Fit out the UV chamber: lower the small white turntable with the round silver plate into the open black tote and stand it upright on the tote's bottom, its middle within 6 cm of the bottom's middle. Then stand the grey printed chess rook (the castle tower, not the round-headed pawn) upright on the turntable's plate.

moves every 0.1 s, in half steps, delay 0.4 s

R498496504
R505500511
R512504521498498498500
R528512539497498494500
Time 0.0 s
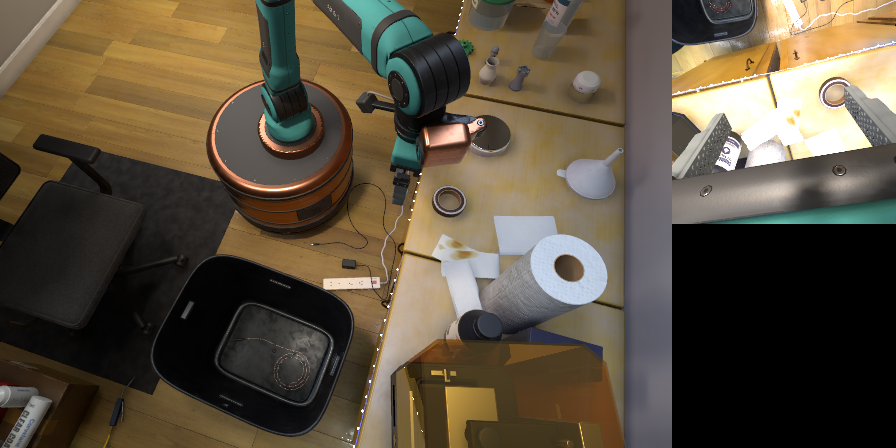C566 R531659339500600500530500596110

R541518561495496489500
R557526579496496485500
R566530590496494483500
R571532597496494481500
R571532599496494483500
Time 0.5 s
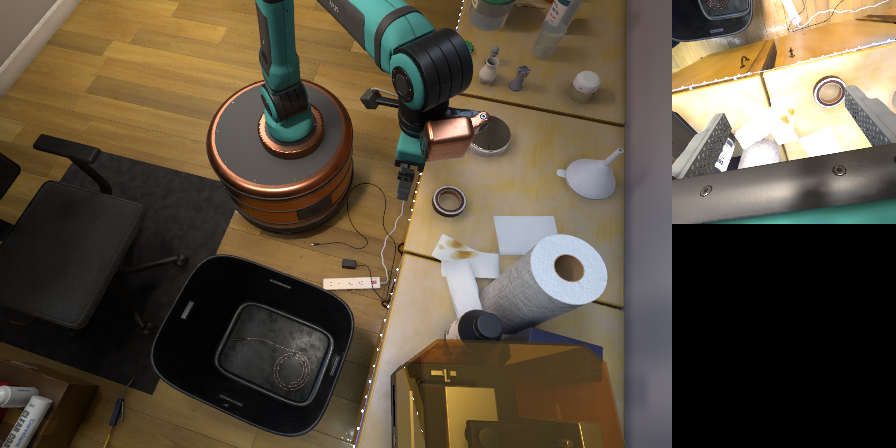C566 R535660343502600499529500596110

R571532599498492484500
R571534599498492486500
R571534599498492486500
R571534601497492488500
R571532601499490490500
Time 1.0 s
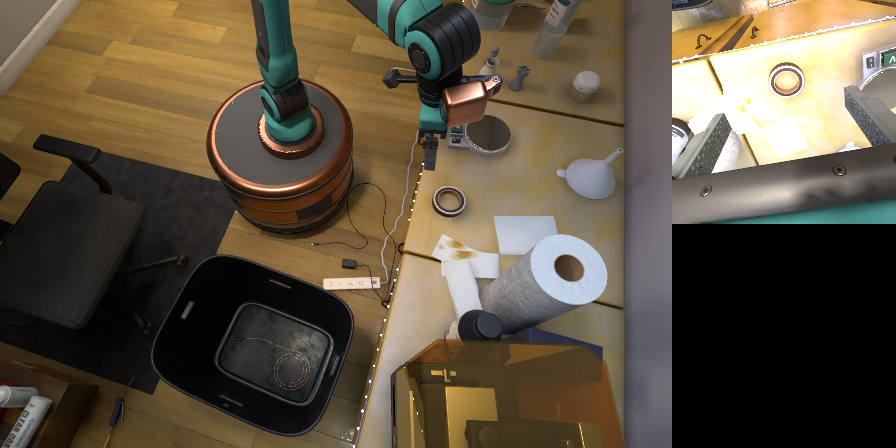C566 R550668364514599496524501597110

R571534599499490492500
R568542594501492494500
R562554588500492498500
R552570572
R542582555502496504500
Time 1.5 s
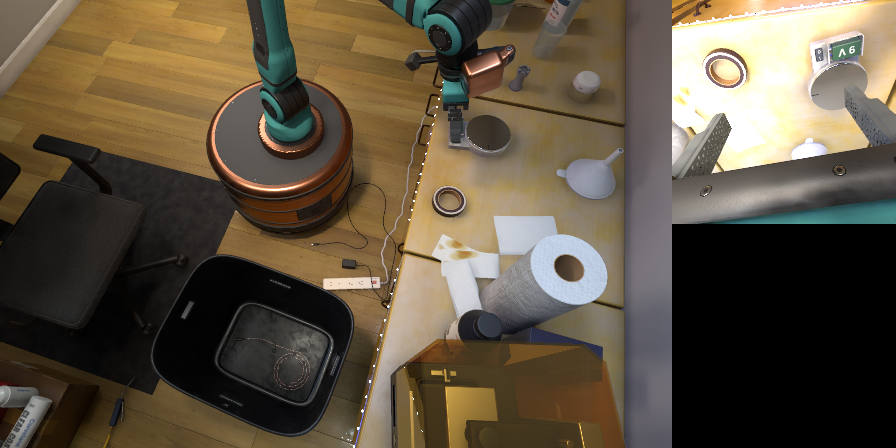C566 R567677386523597495518501598110

R528588535503500506500
R518588520503502508500
R507576509501502508500
R502558504501502506500
R500536502
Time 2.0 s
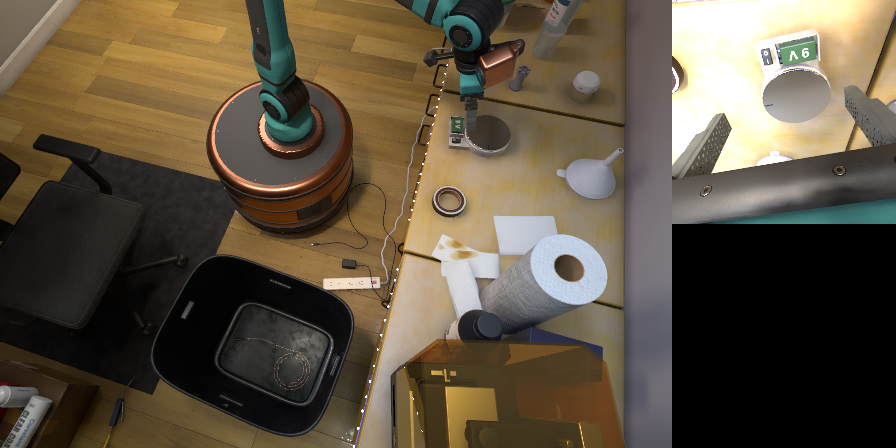C566 R580694403522597497513500599110

hold
R500502502500500502500
hold
hold
hold
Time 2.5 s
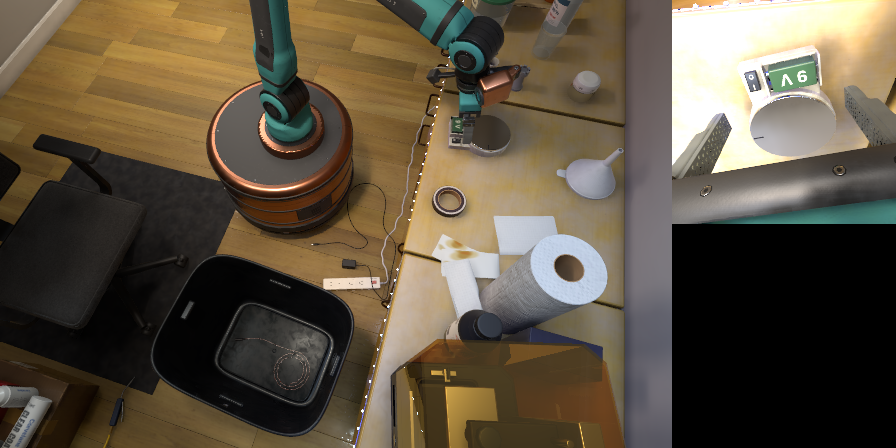C566 R581707404518598498515500599110

hold
R498496502
R496494502
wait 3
R500510500
R502522500
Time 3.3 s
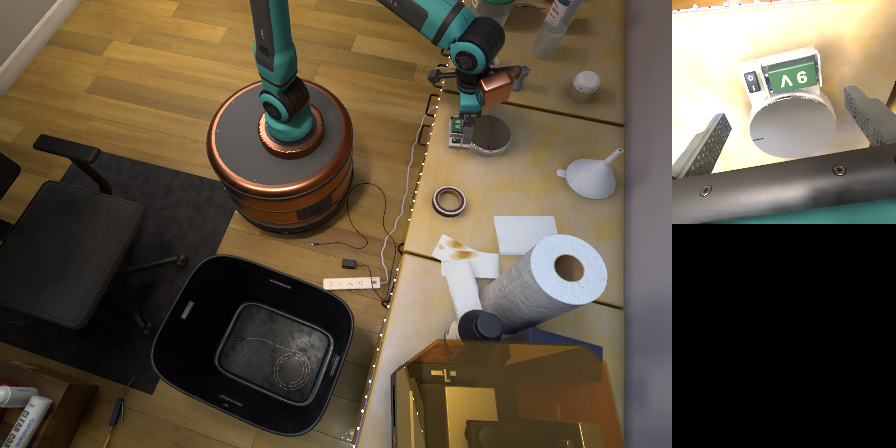C566 R581707404517599498515500599110

R502534500
R502536500498502498500
R502536502
R502534502
R502532502
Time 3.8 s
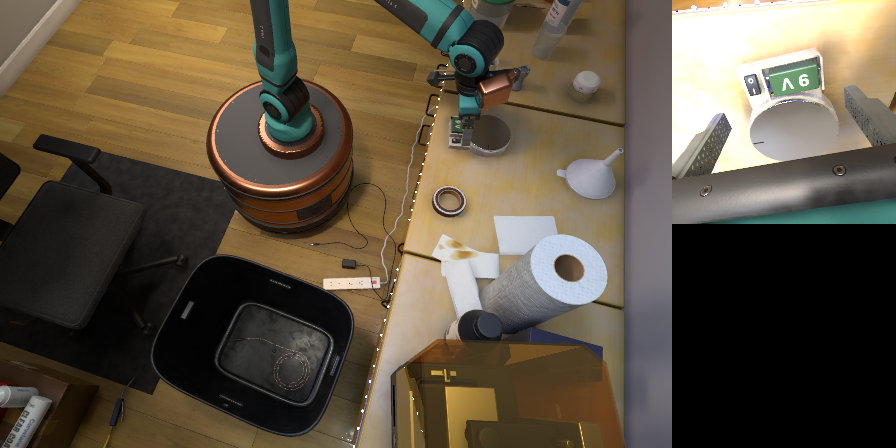C566 R581709404517599498515500599110

R500526500
R500514500
hold
hold
R498498502500502500460
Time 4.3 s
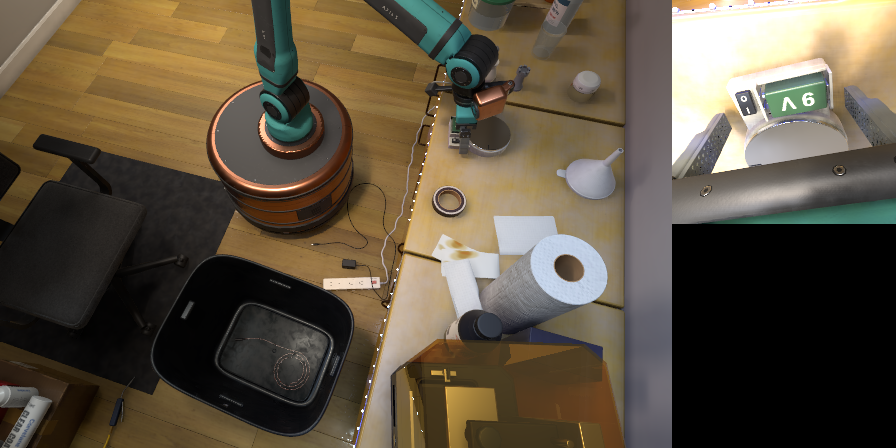C566 R582718404518598497516501599110

R498498502500502500460
R500498502500500500460
R500498502500500500490
R500494502500500500490
R498484502500500500490
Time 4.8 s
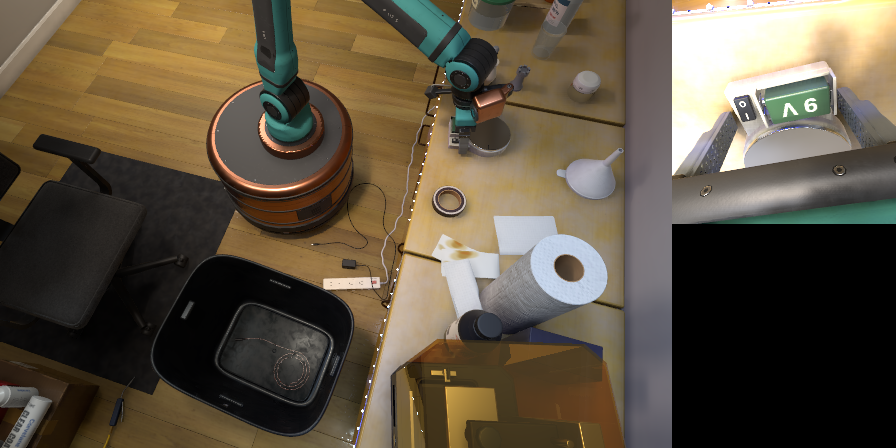C566 R582719404518598497516500599086

R498468502
R498446502500498500500
R494428499
R485416494500496500500
R473412489
R452418478
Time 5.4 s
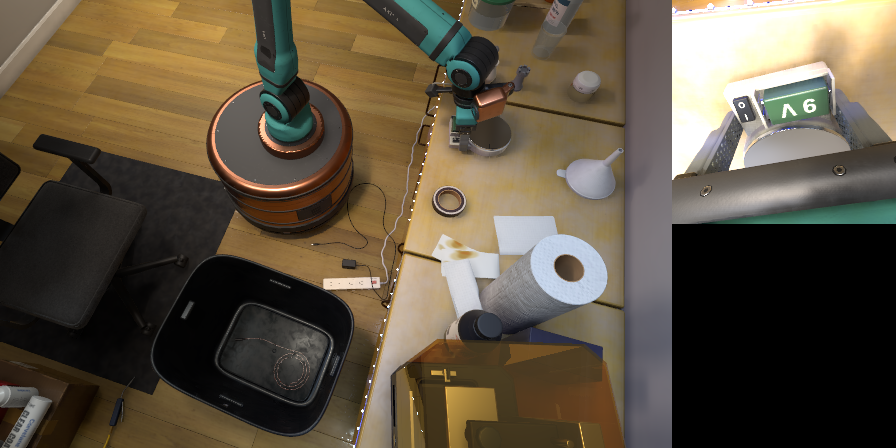C566 R582716404517598497516500599083

R431428468500502500500
R411448455500506500500
R399466450500508500500
R395484448498510500500
R392492445498510500500
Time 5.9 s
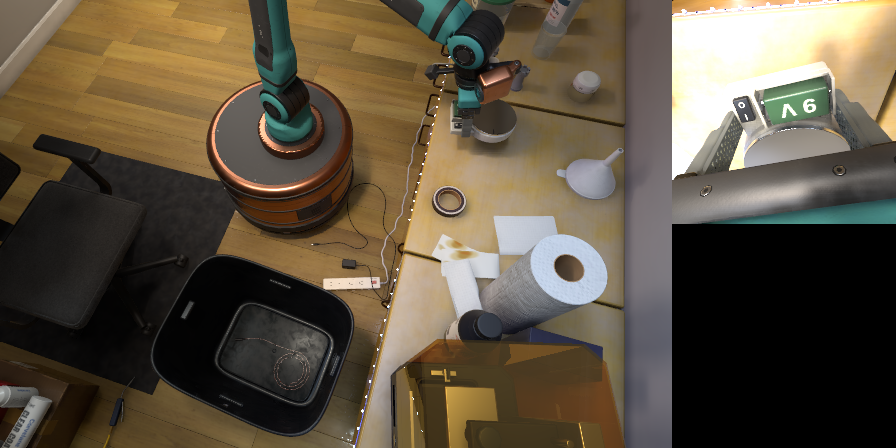C566 R576698401517599497514500599083

R392498445498510500500
R392504443500512502500
R394510443500512502500
R396516442500512502500
R402520444498512500500
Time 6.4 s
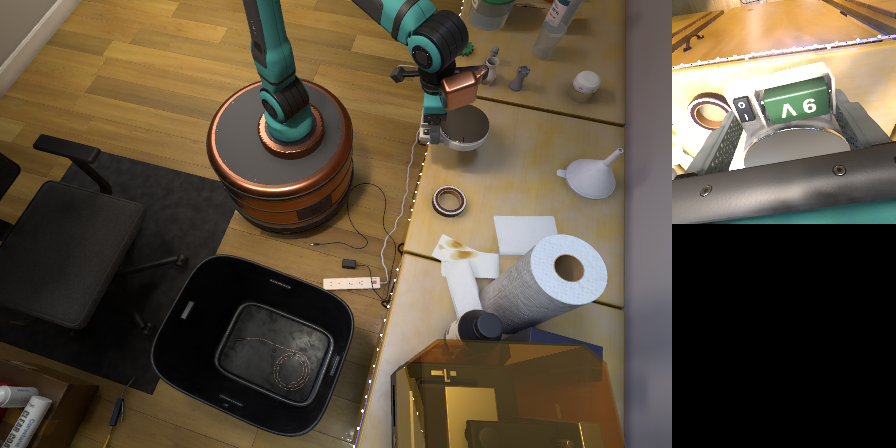C566 R556693390518598496520500598083

R413520452498510500500
R434518464498508502500
R455514475500506502500
R477508487
R491502495
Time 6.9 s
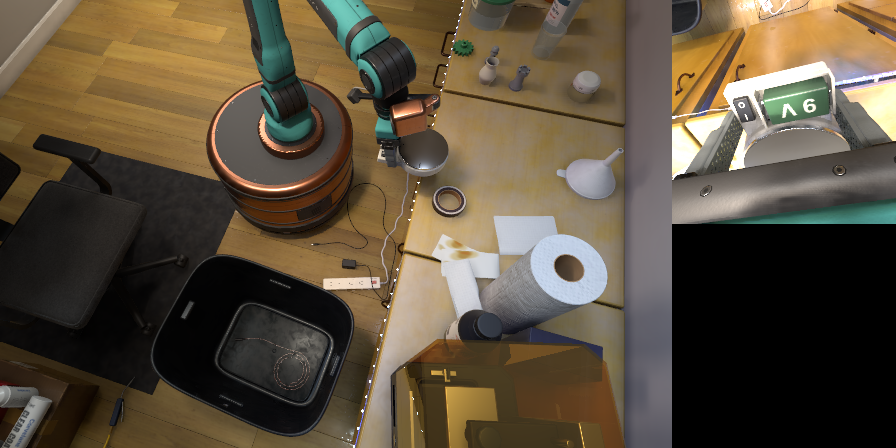C566 R532696377517598495529500596083

hold
hold
hold
hold
hold
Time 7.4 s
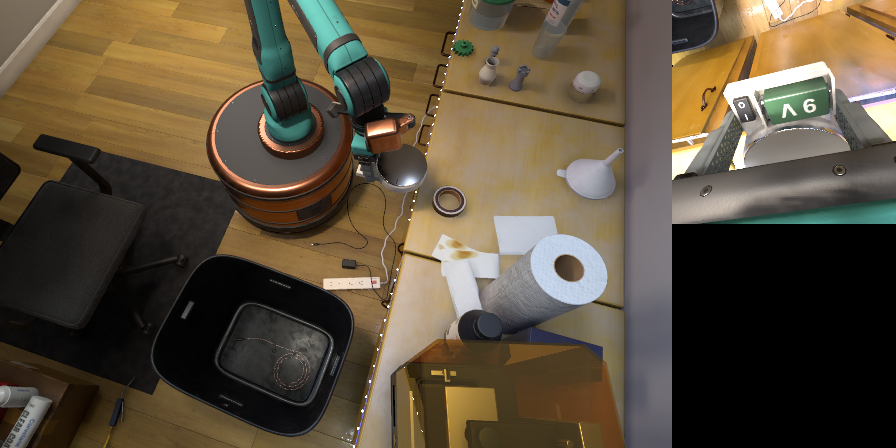C566 R522699371516599495533500594083

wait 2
R487502494498502498500
R472510485
R445524468498506498500
R427538453500508500500
R412552442500510500500
R409560437500510502500
R409566435498508502500
R411570435498508502500
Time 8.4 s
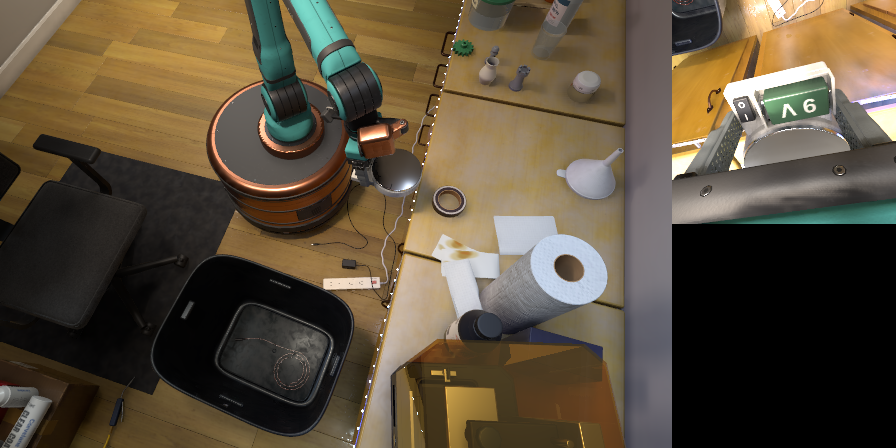C566 R518701368517598494534500594083

R411574435498508500500
R411574435500508500500
R411574435
R413574434500504502500
R413574436498504502500
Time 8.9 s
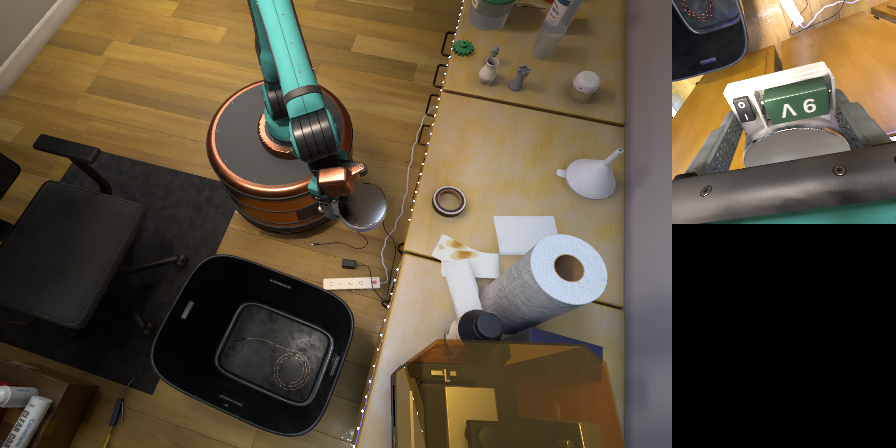C566 R498716354516598493541500591083

R413576436498506502500
R411576435
R411574433
R413574434498502500500
R413574434
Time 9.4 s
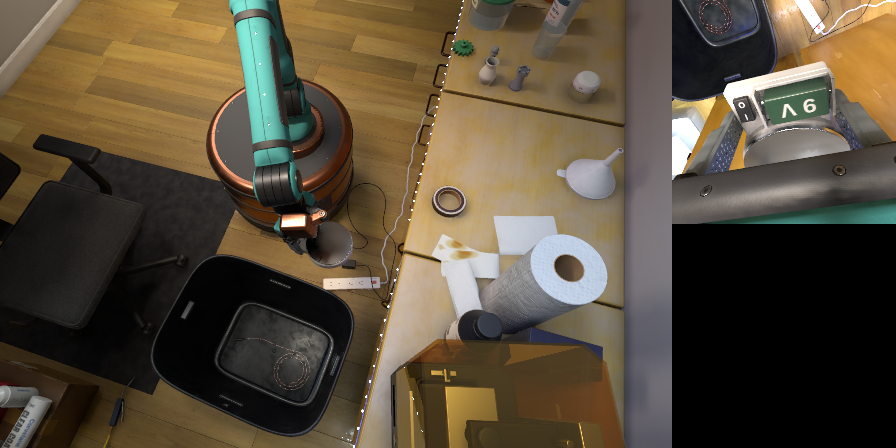C566 R478733338516598493545499589083

R413574436
R413574436500502500500
R413574436
R413576434
R415576436
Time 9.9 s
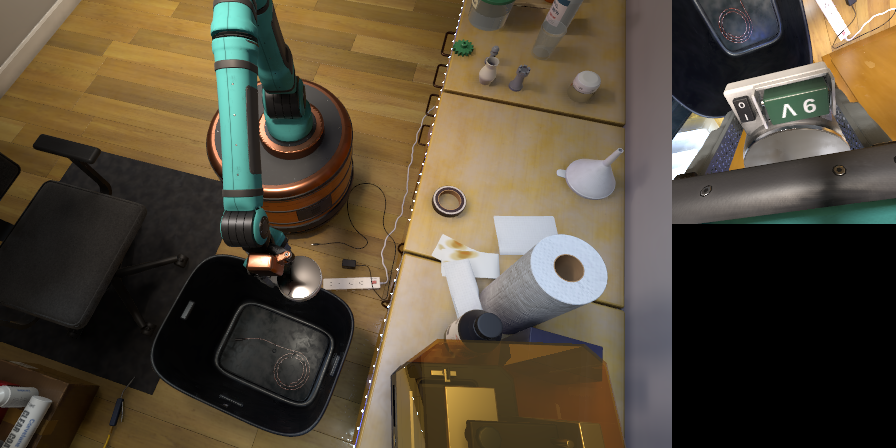C566 R458751323516598492547500588083

R417580438498498502500
R418584440
R422590443498496502500
R426594447498496500500
R431600452498494500500
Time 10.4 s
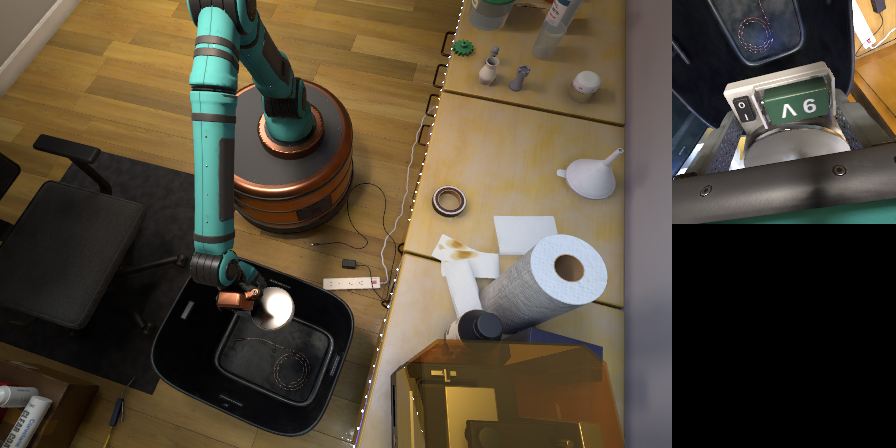C566 R437771306516598492548499588083

R436606458
R442610463500494500500
R447614470500494500500
R453618474498492500500
R460622479498492500500
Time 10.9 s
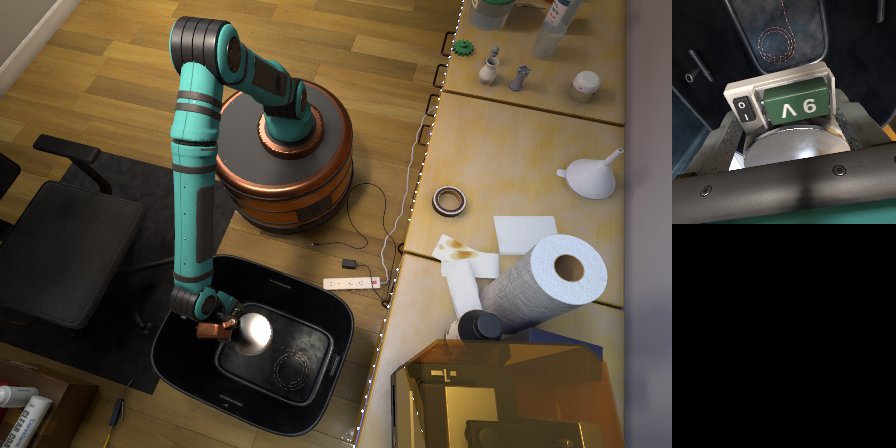C566 R421791295516598492546500589083

R465624486498490500500
R471626491500490500500
R476628497498490500500
R482628500498490500500
R485628504498488500500
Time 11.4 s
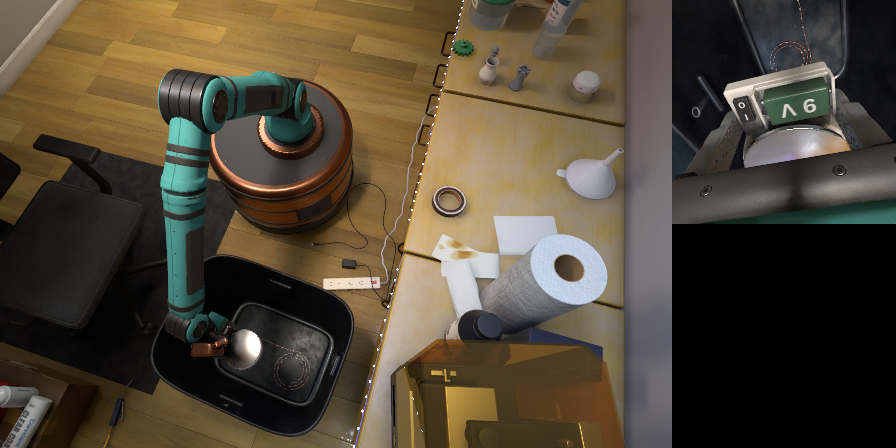C566 R408821287517598493540500592083

R487628507500488500500
R489630509500488500500
R487628509500488500500
R489628507498488500500
R489628507498488500500
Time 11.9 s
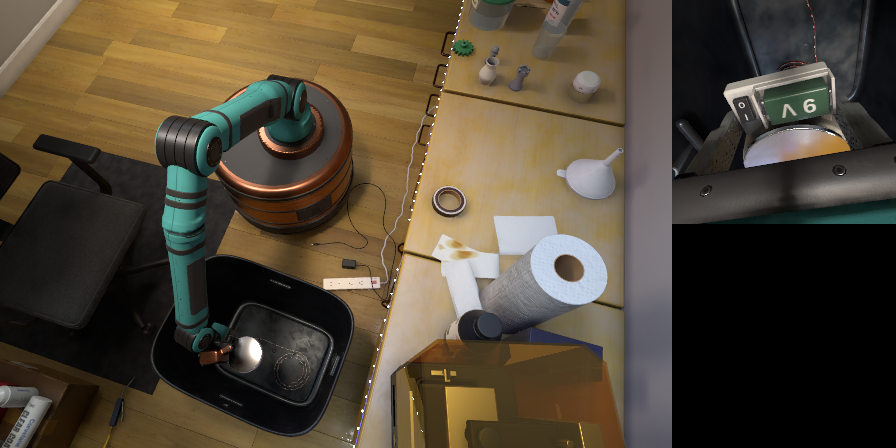C566 R404848286517598494533500594083

R489628509498490500500
R489622509498490500500
R491610507498490500500
R493586505500492500500
R496558504500494500500
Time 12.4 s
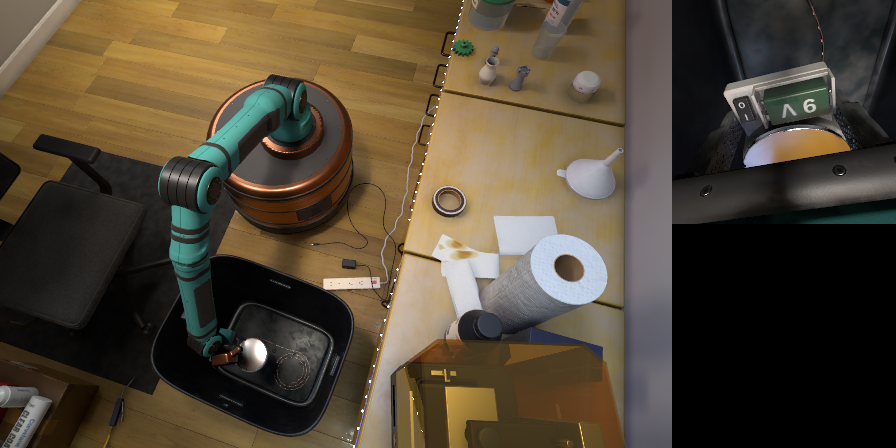C566 R401879288517598496524500597083

R496528502
hold
R500498502
hold
hold
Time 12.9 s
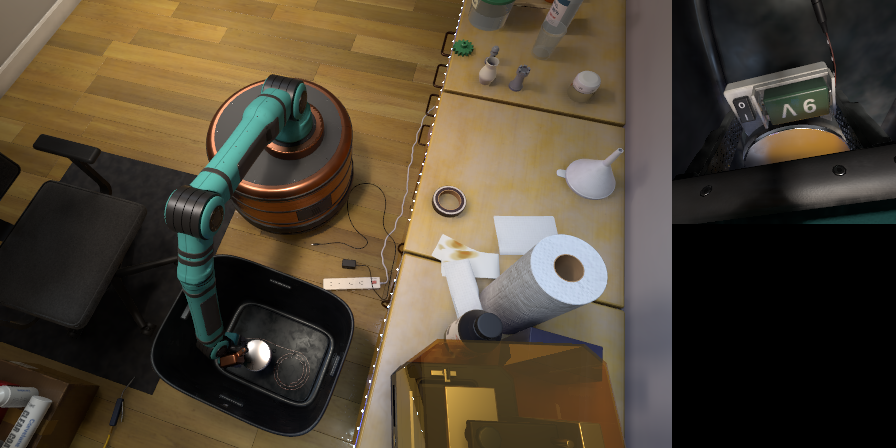C566 R399903289517598497517500599083

hold
hold
R500496500
R500496498
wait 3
R500508502
R498522504
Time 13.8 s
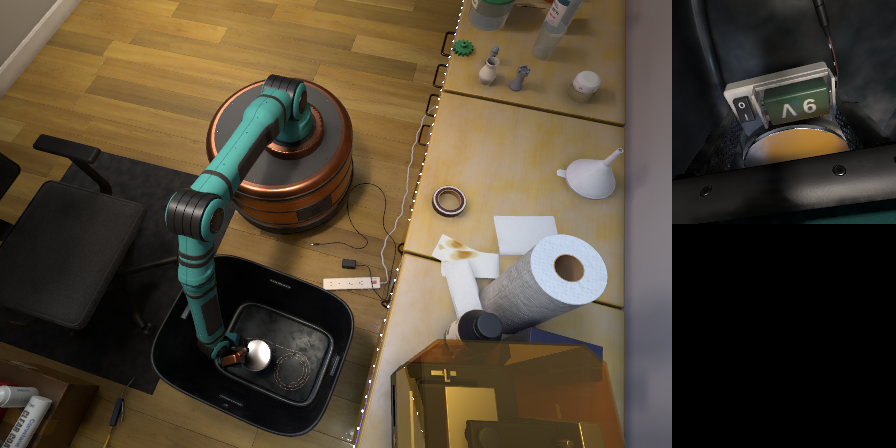C566 R399905289517598497516500599083

R498546504
R498560502
R498568500
R500566502
R500556500
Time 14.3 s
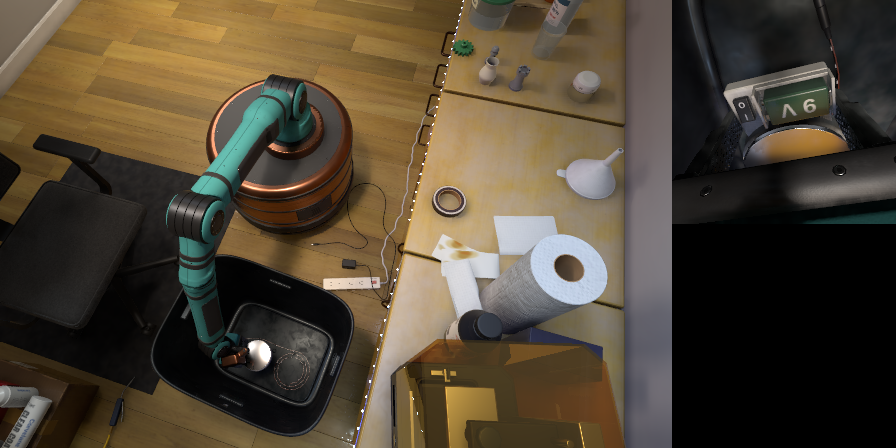C566 R399908290517598497516500599083

R502544500
R509530505
R517516508
R523510511
R523506509
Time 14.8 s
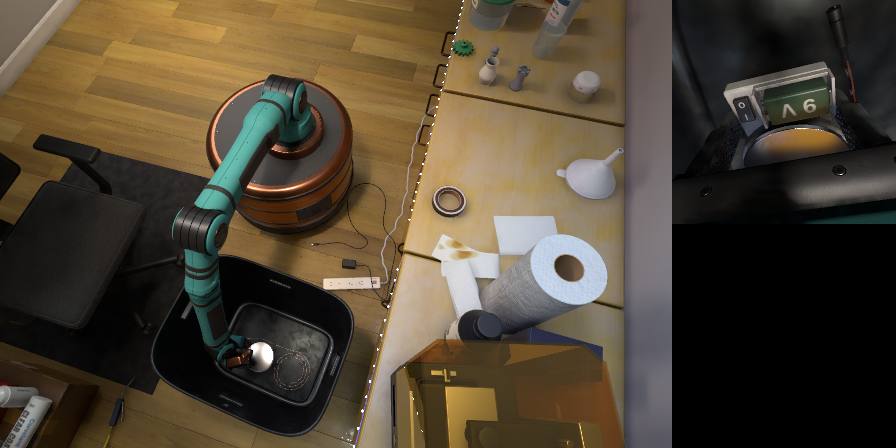C566 R399923290517598497516500599083

R515502506
hold
hold
R500498502
hold
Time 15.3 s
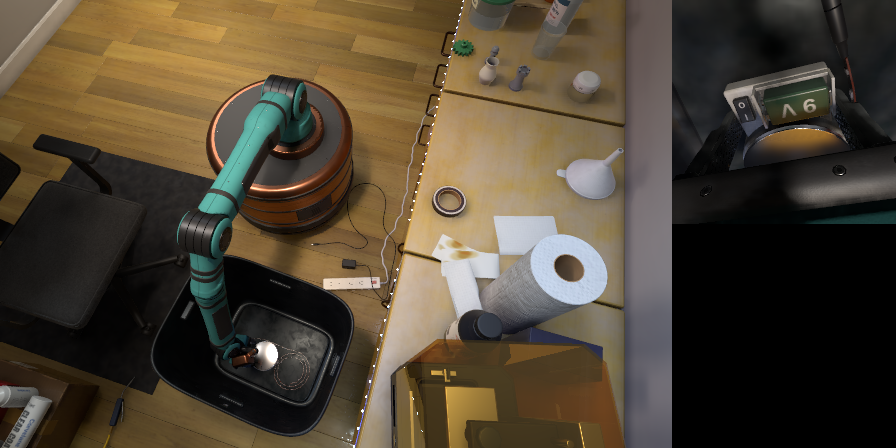C566 R403927291517598497516500599083

R500500502500500500510
hold
R500496502
R500480502
R500460500
R500432500
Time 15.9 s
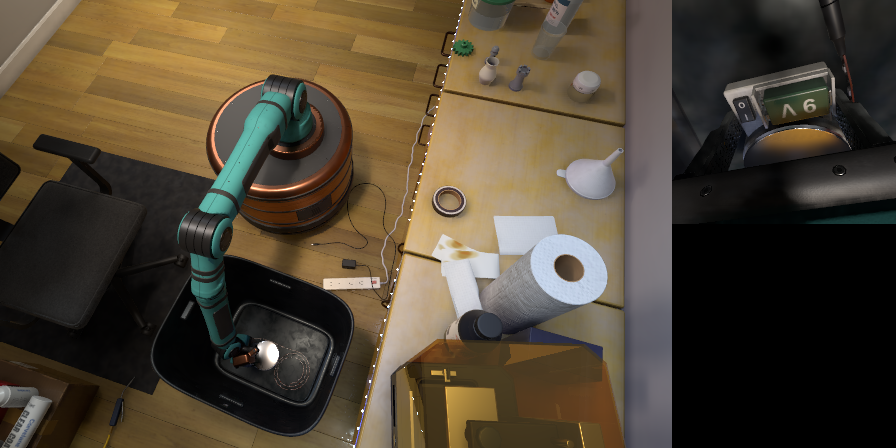C566 R403927292517598497516500599093

R502408498500502500500
R506386499500510496500
R510374497499520494497
R517366496497530490500
R521364494497538488500
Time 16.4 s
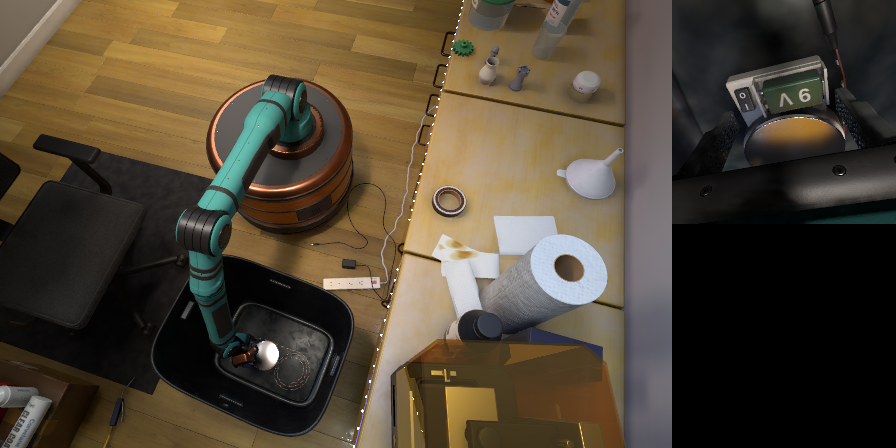C566 R403922292517598497516500599093

R523364493496540485500
R521366492496542485497
R521364490493542487500
R521364490493542487500
R521364490491540487500
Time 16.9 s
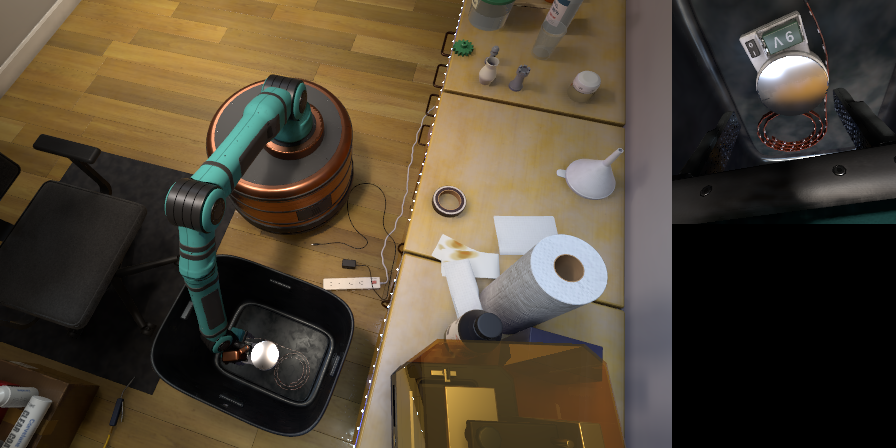C566 R406894291521597492533501594090

R519366492491540489497
R519364492491540489500
R519364492489540491500
R523364497489540491500
R526366501489538491497
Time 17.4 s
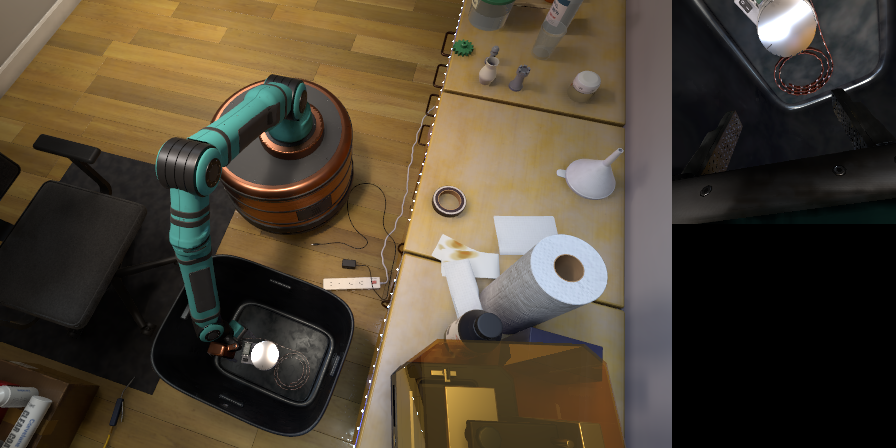C566 R411860289527594477565500576084

R530368505489536493500
R533370512489532493500
R538372520489530495500
R543374527489526495497
R550378534489522495500
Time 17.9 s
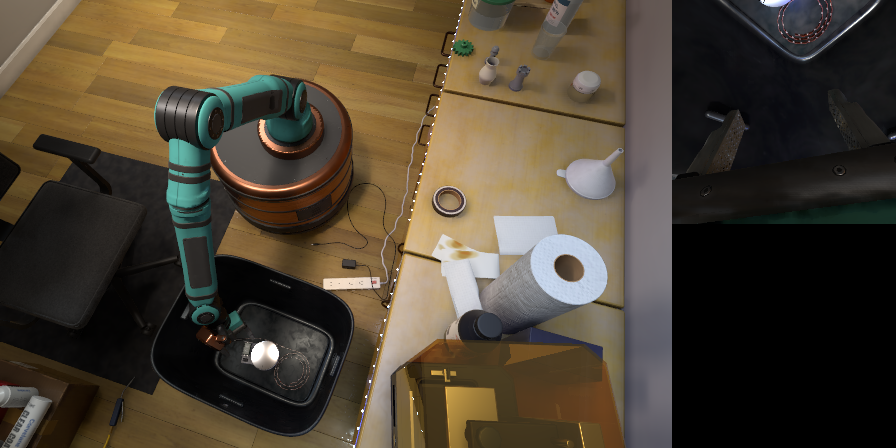C566 R417830288523589461585500552081

R554384540488518497500
R559390547490516497500
R563396551490512497500
R564404556492508497500
R560416555492504497497
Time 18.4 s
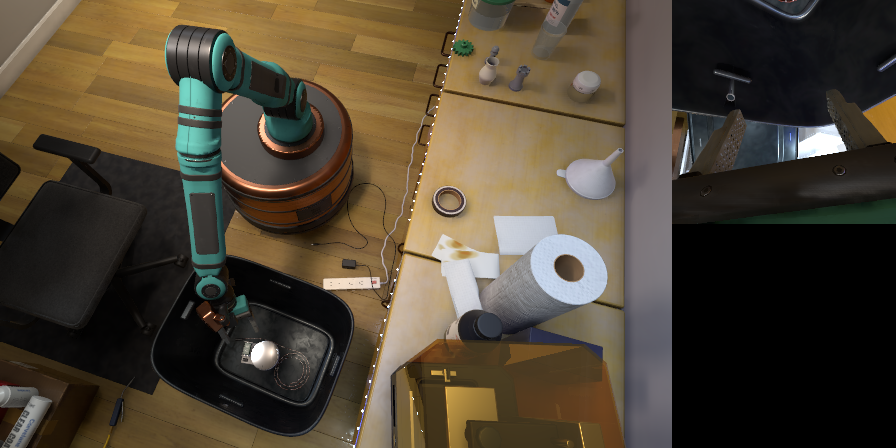C566 R425804292518585450594500533078

R549436548
R534458534496500498500
R518478518
hold
R502496502500498500500
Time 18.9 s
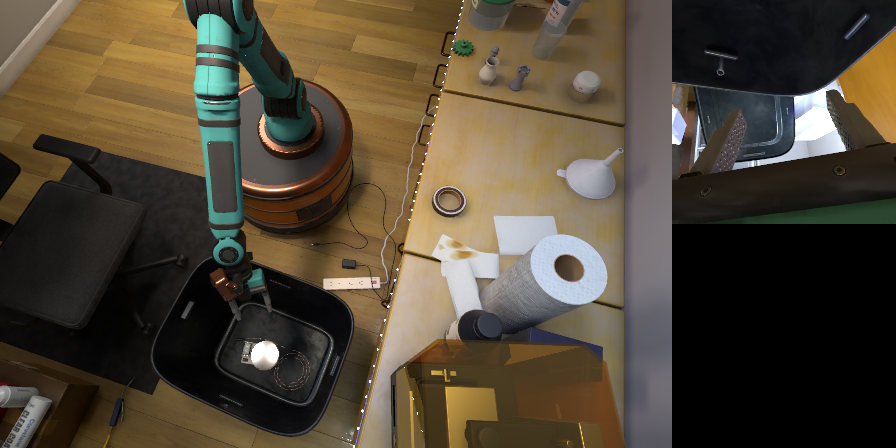C566 R439781304514580442597500525075

R500498502
hold
R502496504
R509488511
R522476523498500500500
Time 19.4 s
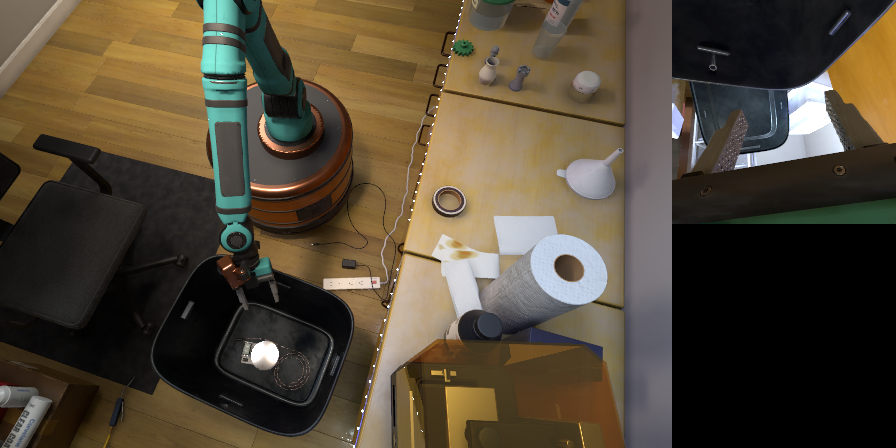C566 R444776308515579441597500525075

R540458539496498500500
R554440555494496497497
R567428566494494497500
R576422573494494497500
R578422575494492497500
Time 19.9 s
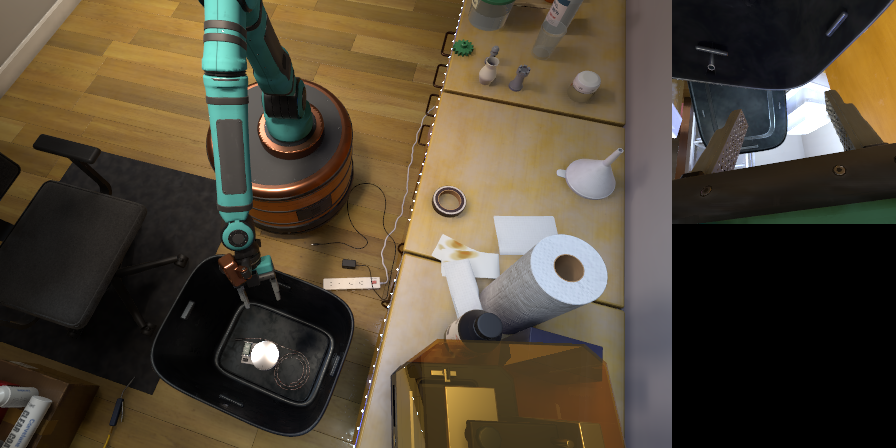C566 R447774310515579441597500525075

R580420578492492497500
R580420578492492497500
R580418578492490497497
R580420576494490497500
R580420576494488495500
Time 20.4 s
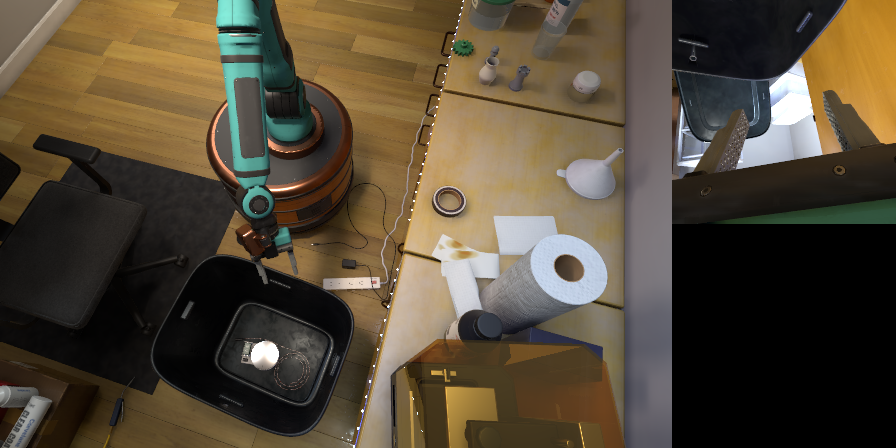C566 R461759324518576438596500529072

R580420578494488495500
R580418578494488495497
R580416578494488497500
R582418578494486497500
R582418578494486495500
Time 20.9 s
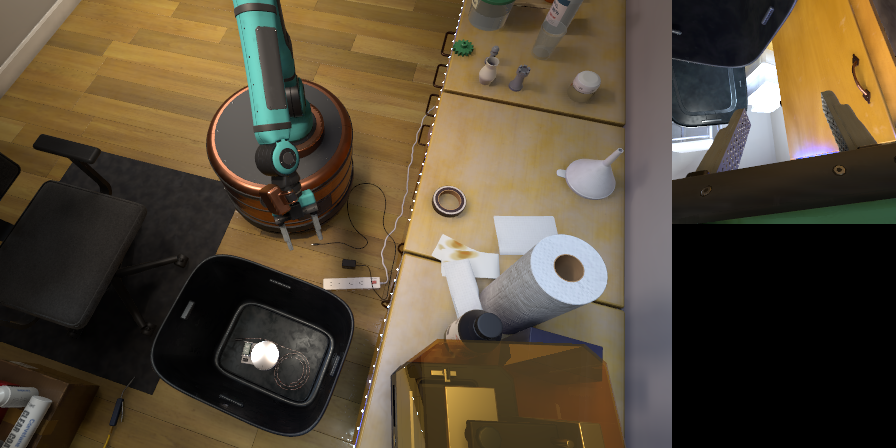C566 R479741341524572435594501535069

R582418578494484495500
R582418578494484495500
R584420578494484495497
R586422578494482495500
R587424581494480495500
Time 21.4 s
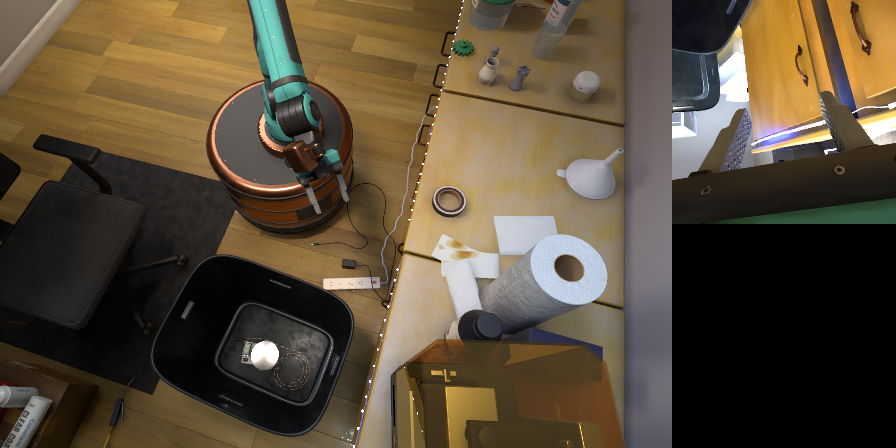C566 R498723359532568434590501544066

R589428581496478496500
R591434583496478496500
R595438583498476496500
R597442586498474496497
R599448586500474498500
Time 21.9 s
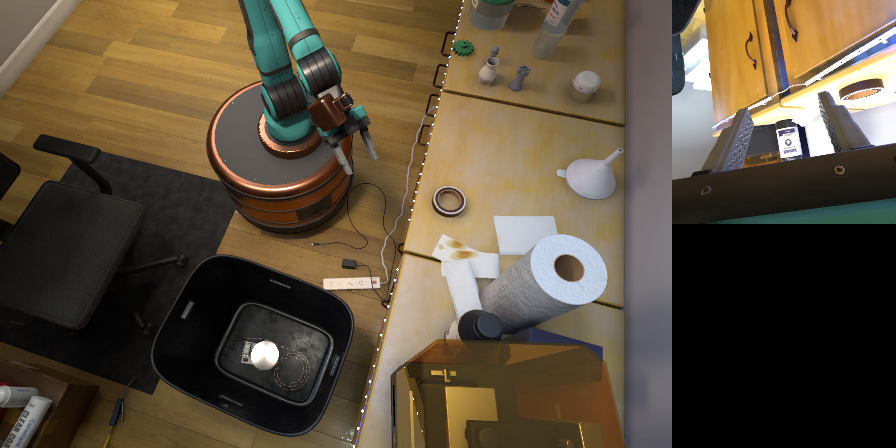C566 R517706376542564436584501555063

R601452588500472498500
R603456588502472498500
R605462589502470498500
R607466589502472500500
R607472589502470500500
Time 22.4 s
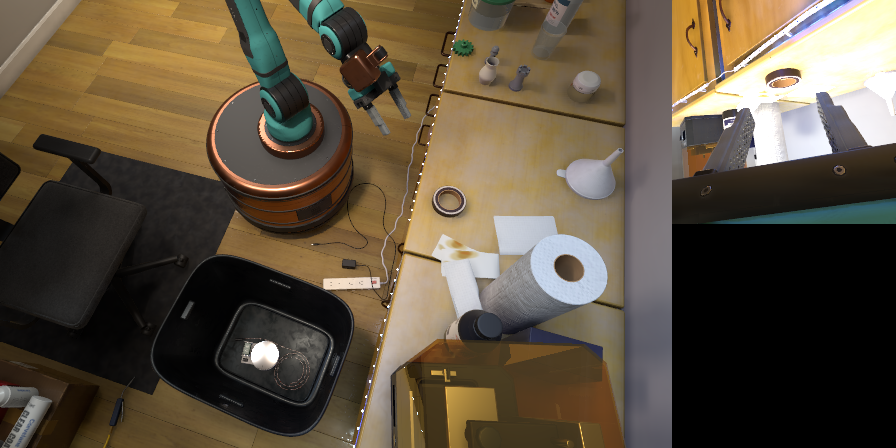C566 R538692395554562443573501569060

R607476589502472502500
R609482589504472502500
R609486589504472502500
R609490587504472504500
R609492587504472504500
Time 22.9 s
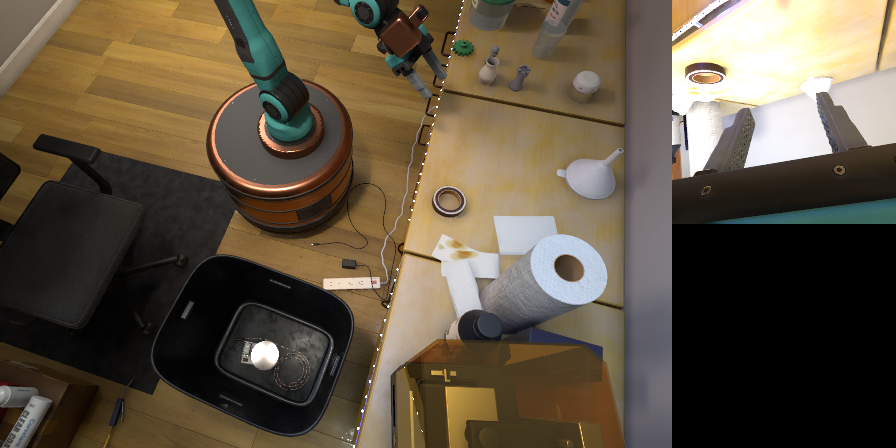C566 R564684417565563457555501584060

R611494585504474504500
R610508577504478504500
R607526565503482506500
R602548544505486509500
R592562523505490509500
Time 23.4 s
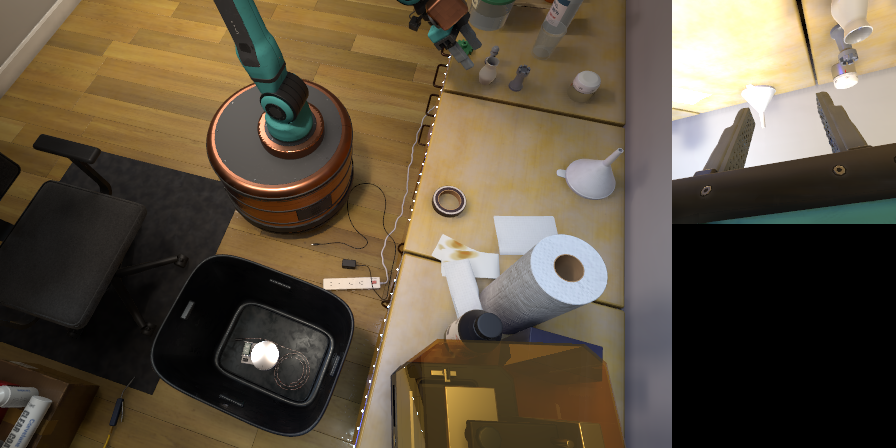C566 R586681435569566470539501592060

R578572505503494508500
R563570495503496508500
R545558491
R531544492502500504500
R517524496
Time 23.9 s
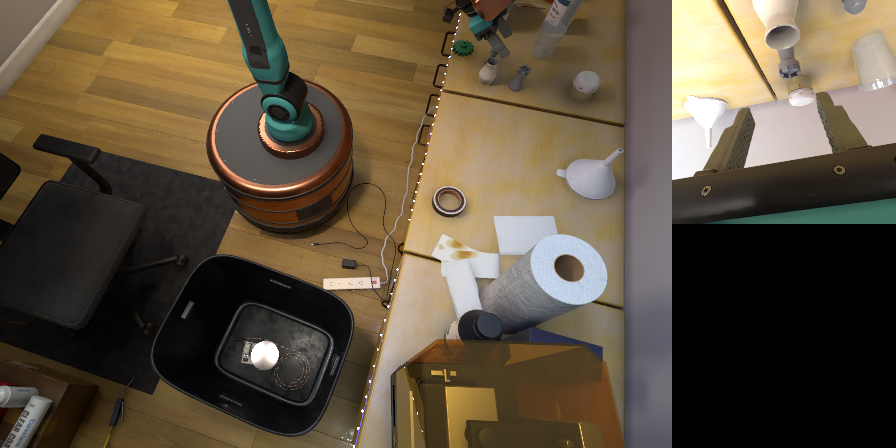C566 R610688448568571481527500596060

R506510499
hold
hold
hold
hold
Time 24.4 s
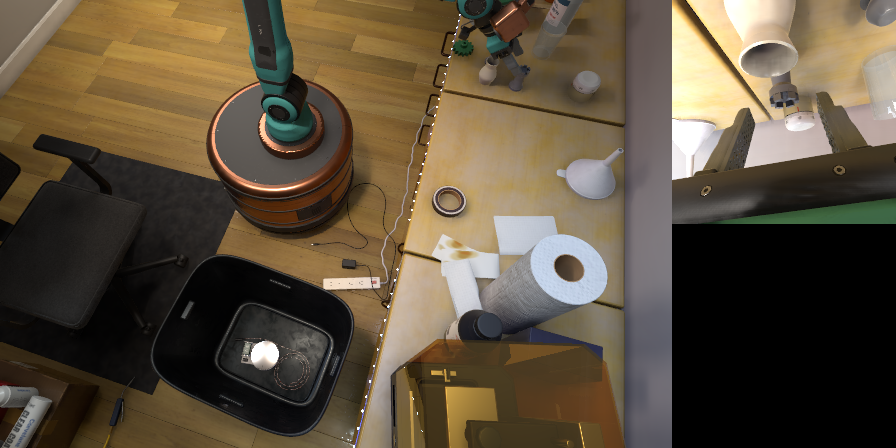C566 R620701447565574483525500597060

hold
R496498500
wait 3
R508508499
R517520496
R527530493
R527532491
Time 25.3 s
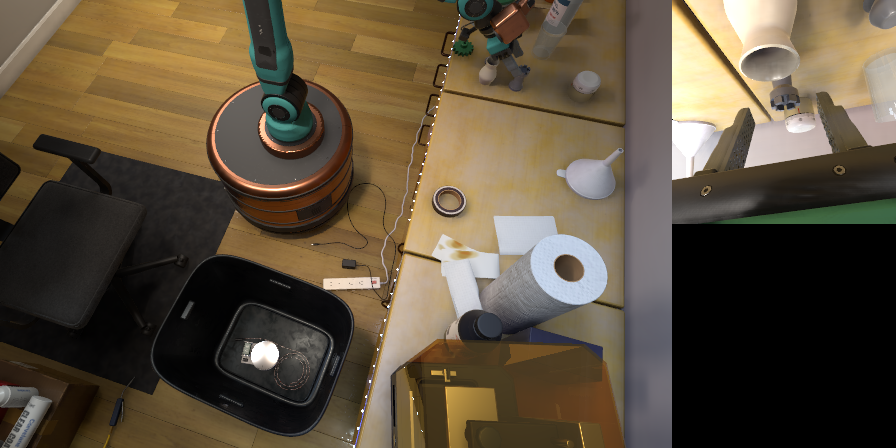C566 R620702446565574483525500597060

R525530493
R521524494
R512512497
R506504499
R500498500
